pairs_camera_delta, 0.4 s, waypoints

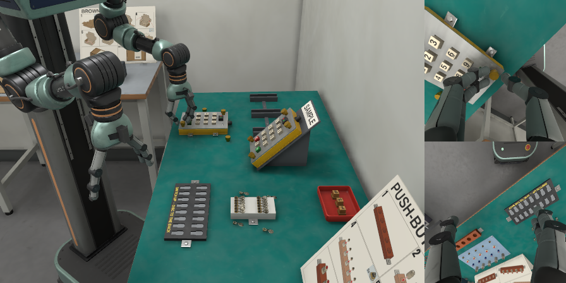R -199 73 790, 4 84 54, 61 -45 66, 126, tips 0 -75 146, 12 74 147, -12 74 147. L -108 -79 1293, 4 84 54, -84 32 -44, 18, tips 0 19 145, 12 -17 146, -12 -17 146. Base. Camera 679, -4 -84 -54

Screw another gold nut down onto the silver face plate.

R: position x=+0 y=+0 z=+0 rotation rx=-0.1 ry=+0.0 rz=+0.0 | L: position x=+2 y=+1 z=+0 rotation rx=-2.5 ry=-43.4 rz=-27.9 grip=-1 thumb thumb_x=+0 thumb_y=-1 thumb_z=+0 index index_x=+0 index_y=+1 index_z=+0 middle middle_x=+0 middle_y=+0 middle_z=+0 | base forward=+0 left=+0 turn_left=+0.0
